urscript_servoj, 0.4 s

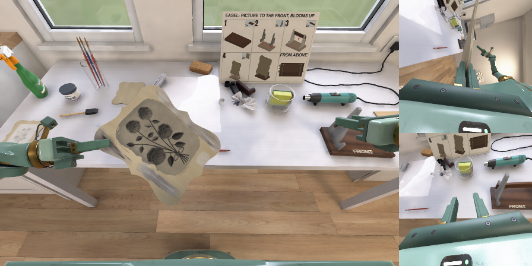R joints 114 102 -121 136 56 -47 -122, 442 -385 229, 76 11 -64, 14 -99 -1, 36. L joints 13 74 -36 105 -28 58 -70, 401 247 185, 27 -96 -10, -42 -21 88, 4. Torso joints 315. Base. Head 0 54. Camera 148 0 581, 59 0 -81, 0 -100 0
servoj([1.9873, 1.7743, -2.1064, 2.3691, 0.9728, -0.8121, -2.1366]) # right
rq_move(172) # right
servoj([0.2185, 1.2900, -0.6219, 1.8337, -0.4807, 1.0109, -1.2184]) # left
rq_move(245) # left
set_torso([0.315])
set_base([0.000, 0.000, 0.0000])
set_head([-0.0014, 0.9436])

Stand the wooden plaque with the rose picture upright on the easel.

servoj([1.9858, 1.7725, -2.1118, 2.3665, 0.9656, -0.8065, -2.1347]) # right
servoj([0.5098, 1.2321, -0.7453, 1.9944, -0.7733, 0.9358, -1.0027]) # left
rq_move(255) # left
set_torso([0.317])
set_base([0.000, 0.000, 0.0004])
set_head([-0.0030, 0.9416])
